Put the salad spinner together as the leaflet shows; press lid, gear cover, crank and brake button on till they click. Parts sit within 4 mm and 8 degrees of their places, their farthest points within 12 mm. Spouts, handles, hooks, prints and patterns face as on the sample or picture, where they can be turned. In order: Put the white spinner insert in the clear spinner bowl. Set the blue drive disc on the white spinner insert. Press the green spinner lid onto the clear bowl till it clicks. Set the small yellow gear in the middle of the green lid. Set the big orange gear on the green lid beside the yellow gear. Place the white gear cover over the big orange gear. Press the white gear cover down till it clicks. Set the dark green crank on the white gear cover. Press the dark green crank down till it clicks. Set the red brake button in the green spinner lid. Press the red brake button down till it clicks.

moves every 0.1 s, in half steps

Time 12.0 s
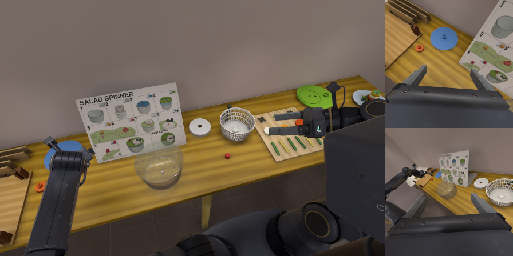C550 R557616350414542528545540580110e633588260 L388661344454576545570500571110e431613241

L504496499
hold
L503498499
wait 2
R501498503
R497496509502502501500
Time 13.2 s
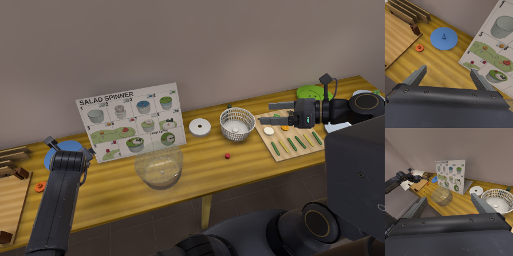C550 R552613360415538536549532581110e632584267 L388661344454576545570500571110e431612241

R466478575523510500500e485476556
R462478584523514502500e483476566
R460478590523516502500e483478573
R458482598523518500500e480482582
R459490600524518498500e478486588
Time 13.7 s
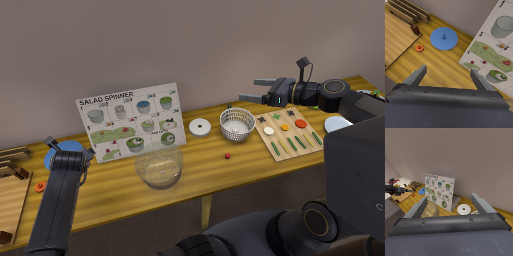C550 R541607384421529554559514579110e627578286 L388661344454576545570500571110e431612241

R462500603523522495500
R467508603522524493500
R471518602518526489500
R478532600513528486500e477514609
R484546594508530484500e481524610
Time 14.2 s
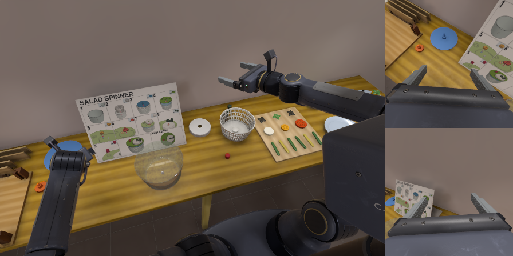C550 R532612412438525574575495565110e620578314 L388661344454576545570500571110e431612241

R496560585500532483500e482534608
R501576577493532478500e482542608
R511590567485530476500e483552604
R515600550479526474500e484558596
R521610532474524472500e486566590
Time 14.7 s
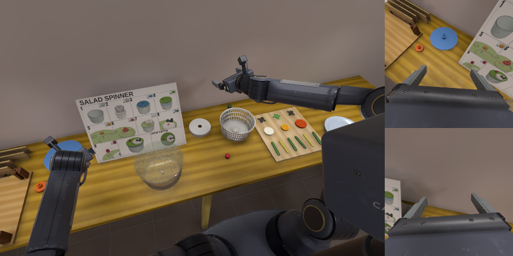C550 R532634432467543584588482544110e616590342 L388661344454576545570500571110e431613240

R524616517468520470500e488570585
R527616501461516472500e488572576
R534602488457516479500e495572564
R539584480453518490500e505572553
R542570470451520496500e513570543
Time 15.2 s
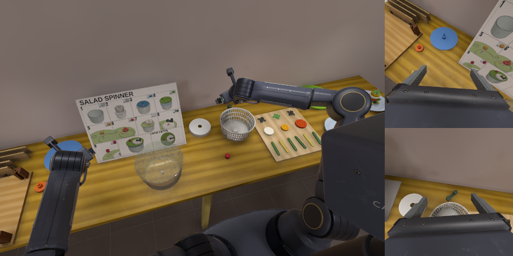C550 R539663432492576564590478537110e614610361 L388661344454577545570500571110e431612240

R540558463452516498500e514564534
R536548462453512501500e514560528
R533540461457508502500e513556524
R526532462463504502500e511548518
R521524465468502502500e507542515
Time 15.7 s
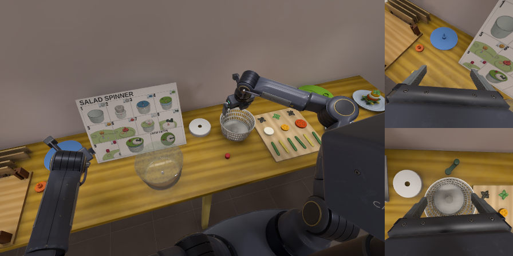C550 R548676422496596528594493534110e619626368 L388661344454577545570500571110e431612240

R516516472474500502500e505532510
R513508481482500502500e504524508
R508504488489500502500
R505502493496500501500
hold
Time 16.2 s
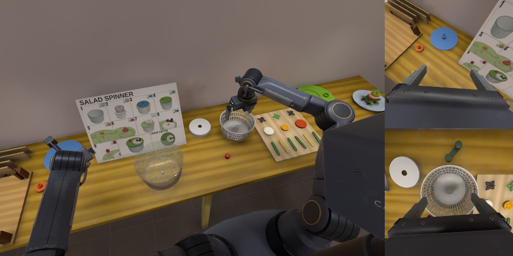C550 R551679418495599513594500535110e620631370 L388661344454576545570500571110e431612240

hold
hold
hold
R503498499
R503496497
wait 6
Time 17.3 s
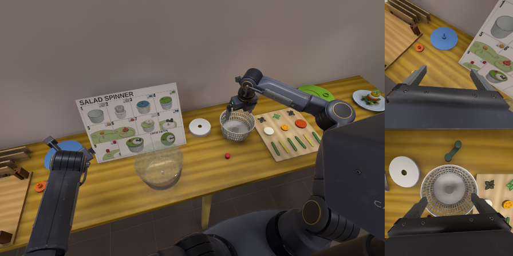C550 R551679418495599513594500535110e620631369 L388661344454576545570500571110e431612240

R503508499500500500460
R503520497500500500460
R503540497500500500460
R503558499
R503578499500500500460
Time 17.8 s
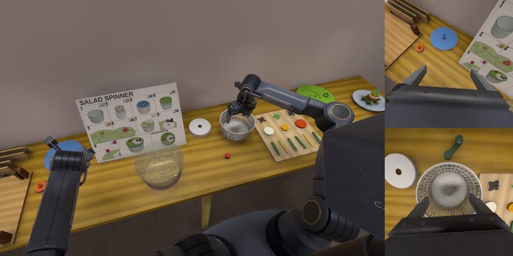C550 R551688417496599513594500535092e621634370 L388661344454576545570500571110e431612240

R503582499500500500465e508544507
R503572499e504542508
R501554498e502534505
R501538498
R501524498
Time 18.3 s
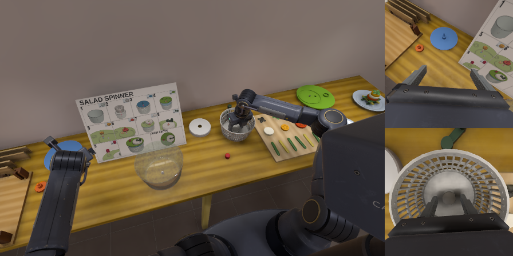C550 R551705418496599513594500535057e622644372 L388661344454577545570500571110e431613240

R503510499
hold
hold
hold
R501498498499500502472 L503498499500500500460
L503498499500500500460
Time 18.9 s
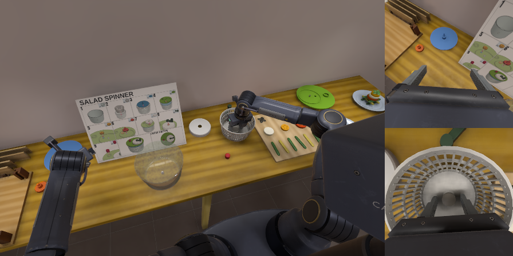C550 R551707417495599513594500535057e622645372 L388661344454577545570500571110e431613240

L501498498500500500460
hold
L503498499
L503498499500500500460
L503498499500500500461
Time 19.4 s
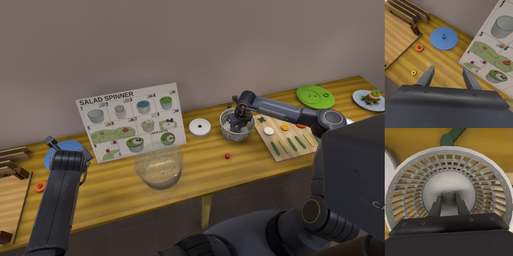C550 R551707417495599512594500535033e622645372 L388661344454577545570500571063e431613240

hold
hold
hold
R503492499 L497500501
R503480499 L491504507501498503500
R499456497502496501500 L477512517503498503500
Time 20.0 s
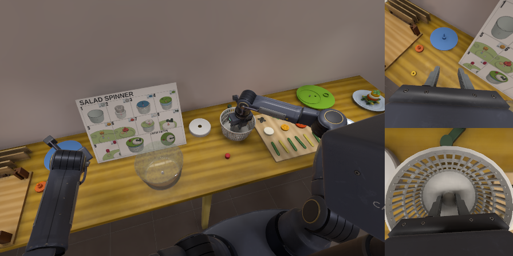C550 R551705417495599512594501535033e623644372 L387661345454576545570500571045e430613242

R496426494502488501500 L459524528505496504500
R484410486500480500500 L445532538504494506500
R464408475498474499500 L437536548506492508500
R445416462501470498500e461468503 L431540552506492508500
R430430450500472500500 L429542554507492509500
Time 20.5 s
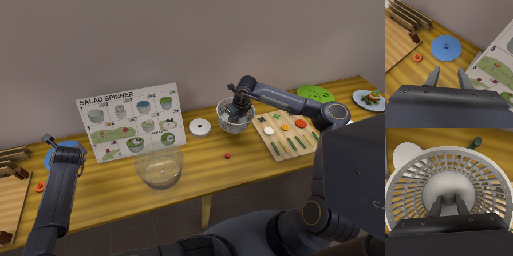C550 R545685414493599512587500550033e618633371 L373669355448572546566500575045e422622254

R422450445500474500500 L429540552507492509500e471558560
R415462441500474500500 L431540552507492509500e474564563
R410470437500474500500 L429540552507492509500
R410476437499474502500 L429540554507492509500
R412482438499474502500 L434536549506494508500
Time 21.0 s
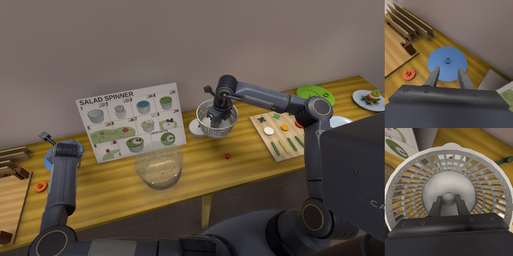C550 R522673398491599510571500570033e600628372 L354681370440566546561500579045e416638271

R410488435500474500500e419502502 L440534545506494508500
R410492435500476500500e414506498 L453524532506494506500
R410496437499476502500 L471514522
R408498434499474502500 L485506512501498503500
R410502435502476501500 L495498502501498503500
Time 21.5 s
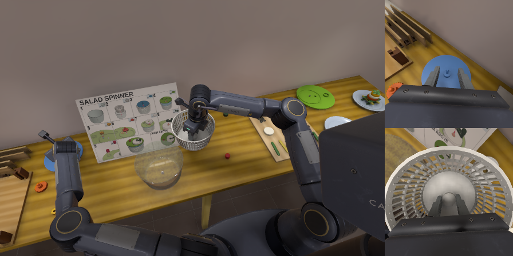C550 R494671379488599506550500586033e578628370 L340689380435561545557500582045e416647284

R412506438502478501500
R420508445499478502500
R439508456499484502500
R459506467499488502500
R479502482e474510491
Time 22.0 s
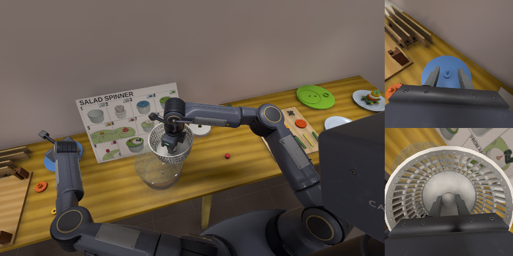C550 R475674367487599505536500593033e560629364 L340689380434560545557500582045e416647284

R494500494500498500500e484512497
Re494504498
L503498499
hold
hold
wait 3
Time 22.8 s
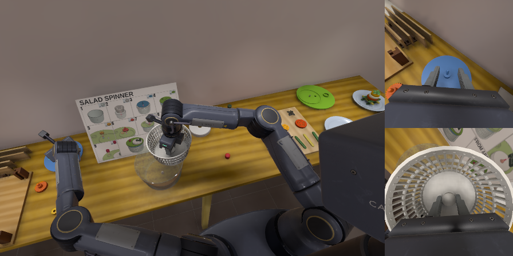C550 R473674365487599504534500594033e558631364 L340689380434560545557500582045e416647284

R493498491 L500504500
R481500483 L495514502
R459504471 L487530506
R445512462 L482542509499500502500
R452544467 L487548506
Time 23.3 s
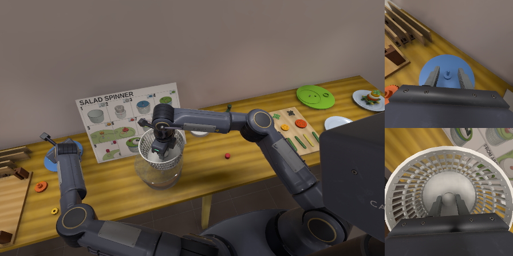C550 R465675360487599504534500594033e550631359 L337696381434560545557500582045e417652288

R471578479 L497544503
R489594490 L502532501
R499590496 L504520499
R503572499 L503508497
R502550501
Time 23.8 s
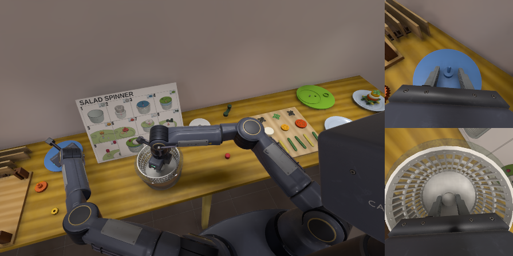C550 R461698357487599504534500594033e547642360 L336704382434560545557500582045e417657290

R503536497e499526504
R503526499e499522502
R503520499e497518501
R503516499
R503508499
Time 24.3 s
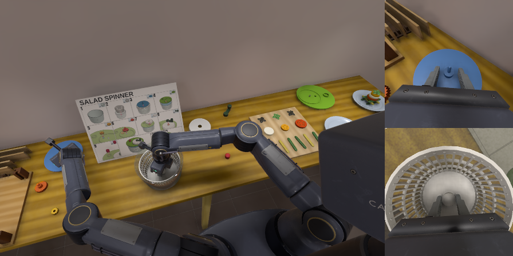C550 R460706357487599504534500594033e547647361 L336704382434560545557500582045e417656290

hold
hold
R502502501502500501515 L503498499500500500475
hold
hold
R502502501500500500500
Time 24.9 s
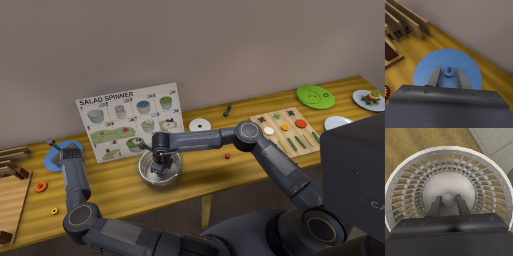C550 R460706357487599505534500594037e547647361 L336704382434560545557501582038e417657290

L503496499
hold
R504492499 L503488499
R504480499 L503476499500500500495
R503454497 L508454496500506500500
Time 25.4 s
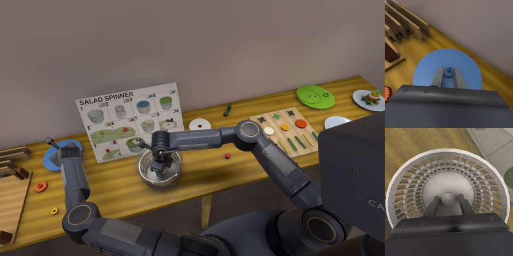C550 R461703358487599504534500594048e547646361 L336701382435560545557500582024e417656290

R501424496 L515430493500516500500
R503402497 L527412482502522501500
R503390499 L545410469502524501500e488460426
R513390505504508501500 L559416457500526500500
R532402517512522502500 L571428448500524500500
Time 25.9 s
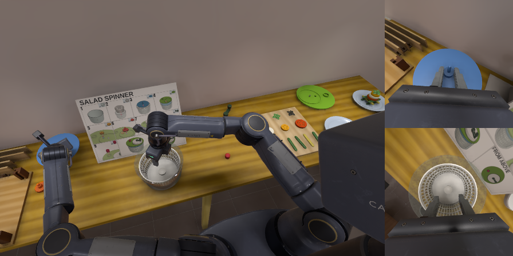C550 R462676358486599507538498593048e547632358 L346680375445560558573501568024e415644273

R556428534516528503500 L579442443500522500500
R580458549515528505500 L584450436500520500500
R597486557513526505500e589484541 L584458436500520500500
R604502561514526503500e594492539 L586460435501522498500
R599510557512524502500e591492530 L587464437501522498500
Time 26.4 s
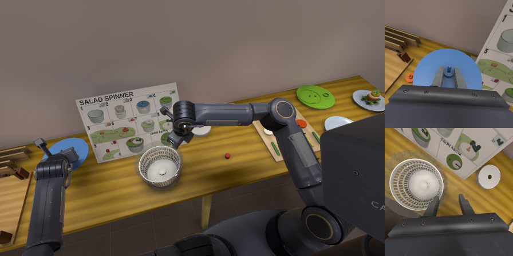C550 R485669373487596525561488579048e568624366 L369668358457560568585500553024e420632247

R599510556512522502500e594488522 L591466438500522500500
R601510556514522503500e593492518 L595470446500524500500
R601510556513524505500e592494511 L601476452501524498500e530506432
R602510559511526504500e592494504 L607484459501524498500e529512436
R604510559512524502500e589494499 L613490467500526500500
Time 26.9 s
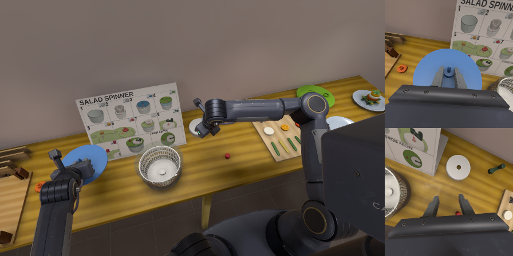C550 R510672387490592537576483563048e594621370 L393662346471560575593501536024e429629226

R602510559514524503500e585494493 L613498478500526500500
R602510559514524503500e585494487 L617506487501526498500
R603510557512524502500e580496483 L618512496501524498500
R601508556511524504500e577496480 L614518506500522500500
R605508557513524505500e576498477 L611522511500522500500
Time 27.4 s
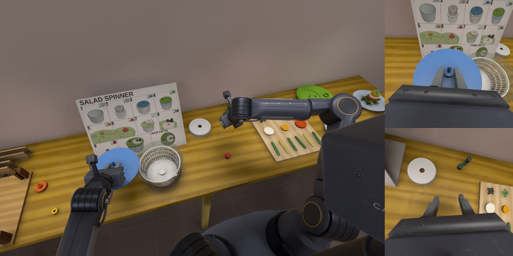C550 R540676405498586550589479540048e617620366 L426665344490560579599501512024e433631219

R603510557514524503500e570500475 L598524515501520498500
R603510557514524503500e564502474 L580522515501516498500
R603510557514524503500e560502472 L556514511500512500500
R602510554513524505500e554504472 L530506504
R604508555513524505500e550506473 L511500499500502500500
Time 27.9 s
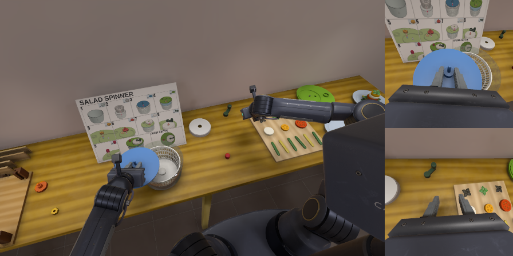C550 R565678419507580559596478519048e635620358 L442669347499560580600500501024e431629222

R604508555512524502500e545508475 L503498499
R603510557512524502500e539508478 L501498498
R603510557514524503500e536512481
R606508556516524503500e534516482
R602510554513524505500e531520485
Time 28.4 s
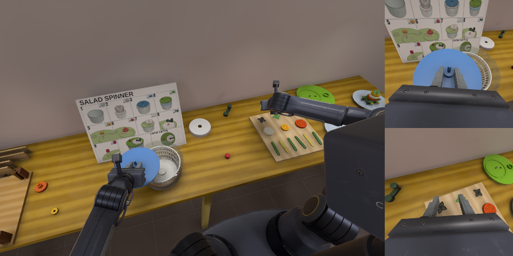C550 R594681435519573566598481494048e646623352 L442669347499560580600500501024e431629223

R600510554513524505500e525520490
R602508554514524503500e519522494
R602508552514524503500e517522495
R602510552513524505500e515528499
R602508552514524503500e512530502
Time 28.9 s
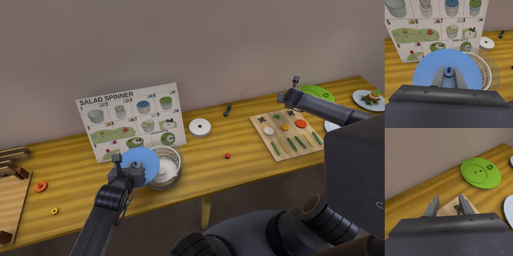C550 R624684452533565569594487467048e651630350 L442669347499560580600500501024e431629223

R604510553514524503500e506532508
R602508554514524503500e500534513
R601508552514524503500e496538518
R601510552514524503500
R599508551514522503500
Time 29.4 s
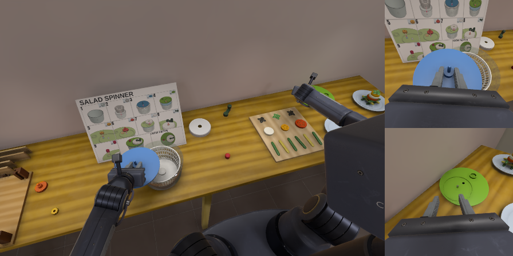C550 R652688467547558567584495446048e651639354 L442669347499560580600500501024e431629222

R589506548511520504500
R575504539509518503500
R547504525508512501500
R523500512504506499500
R507498505
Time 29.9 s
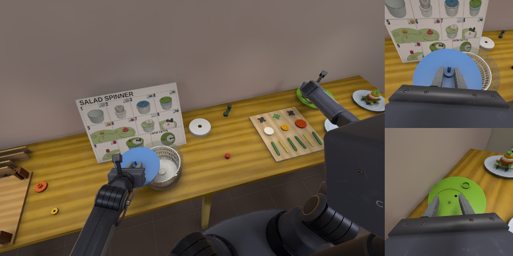C550 R667689475553555564577500436048e646647360 L442669347499560580600500501024e431629222

hold
hold
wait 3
R499496497 L499498497
hold
hold
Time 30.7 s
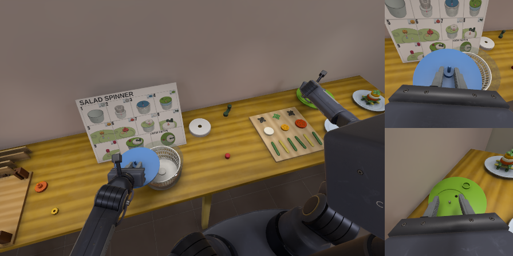C550 R667689475553555565577500436048e646647360 L442669347499560580600500501024e431629222

hold
hold
hold
R499498497
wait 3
R502506501502500501482 L508500503
R504516506 L520502509
R511532512 L538504519
R515544518 L553506529
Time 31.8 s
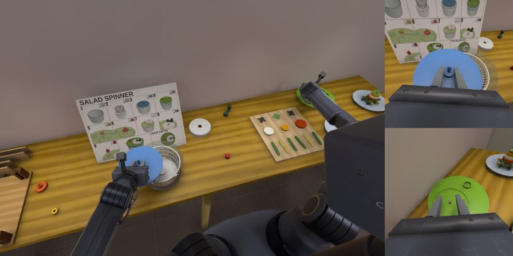C550 R667691476553554565577501436034e645649361 L445670348499560580600500501024e431625226

R513550513 L567510538e481460572
R506546506 L569516539e471484585
R504534501 L552532528
R500522500 L527544514
L509540503
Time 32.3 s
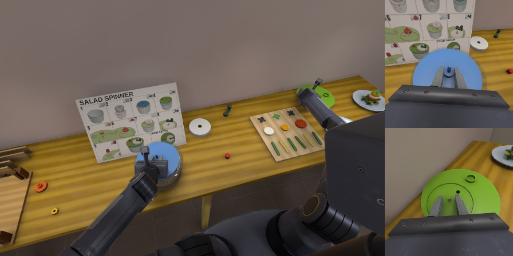C550 R670703479553554565577501436030e641657364 L460677358499560580600500500024e423624244

L503528499
L501520496
L501516496
L501508498
hold
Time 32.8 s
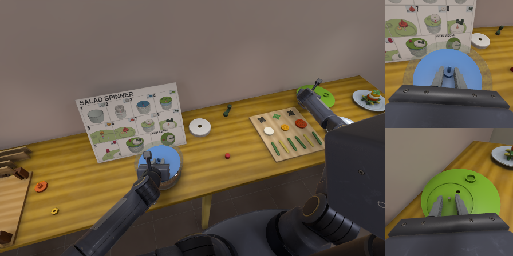C550 R670703479553554565577501436030e641657364 L461682358499560580600501500024e421630246

hold
R501504498500502500470 L500504500498500499519
hold
R499504497499500502500
hold
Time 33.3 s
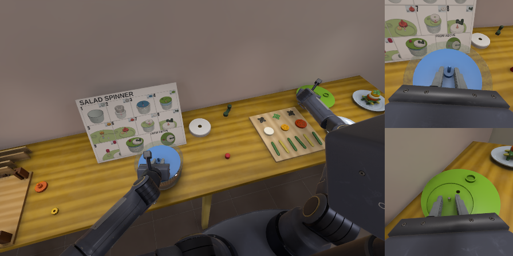C550 R670703479554554565577500436026e641657364 L461683358499560580600501500028e421629246

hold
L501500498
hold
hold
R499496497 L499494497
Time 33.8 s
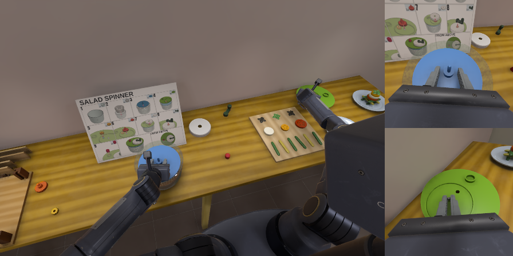C550 R670703479554554565577500436008e641657364 L461683358500561580600500500043e421630246

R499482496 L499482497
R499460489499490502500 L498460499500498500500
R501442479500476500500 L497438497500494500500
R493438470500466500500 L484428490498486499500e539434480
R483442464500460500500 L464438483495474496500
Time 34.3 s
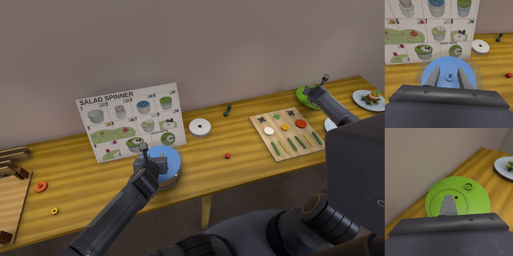C550 R669692474541554573587501451000e651648356 L458669357494562578600500508043e427617243

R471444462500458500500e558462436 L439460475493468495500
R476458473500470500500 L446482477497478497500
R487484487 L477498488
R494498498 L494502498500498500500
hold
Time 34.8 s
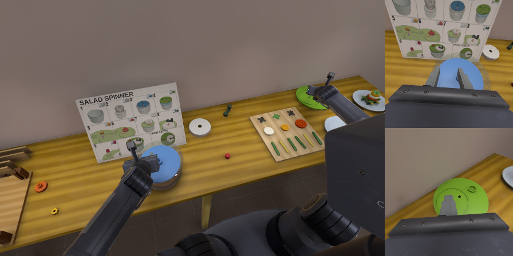C550 R665686470528554579594500467000e659643347 L450666354485564575598498522043e432613238

hold
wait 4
R499498497500500500531
hold
hold
hold
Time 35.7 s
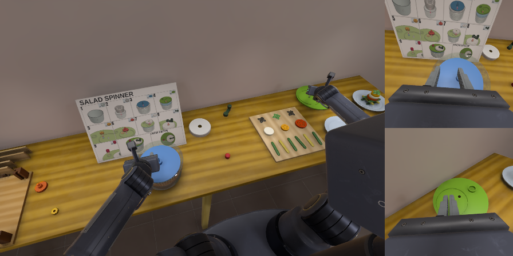C550 R665686470527555579594500467010e659642346 L450666354485564575598498522043e432613238

hold
hold
hold
R501498498
R502500501500502500500 L499494497500498500500
R503506503500506500500 L497488497498494499500
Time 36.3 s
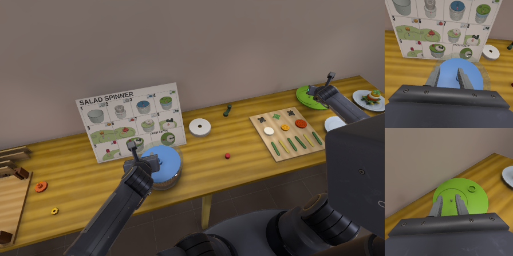C550 R665686470528555579594500466031e659643347 L450666354484564575597498522043e432612238

R504516508497514501500 L482484492496490499500
R507526515495522502500 L457484483494484498500
R511534518495530502500 L433490475495478496500
R514540522495534502500 L416498469493472495500
R512544519495532502500 L405504463491470497500
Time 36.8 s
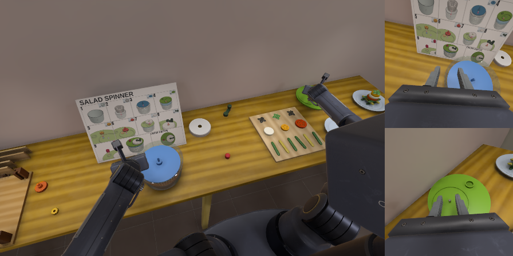C550 R667694475543558569585501447031e650648357 L436663349474568568592497539043e435611233

R508544513496526501500 L403506462491470497500
R504538506498516499500 L404506460492470497500
R502530501 L403504462492470497500
R503520499 L409504462492472497500
R501508498 L420504468492474497500
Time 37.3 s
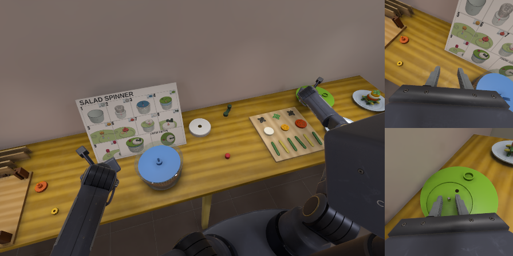C550 R669704477551560562577500436031e641655364 L410665339459574553578498562043e437610230

L437502474492480497500
L461500484496488499500
L481500489498492499500
hold
hold
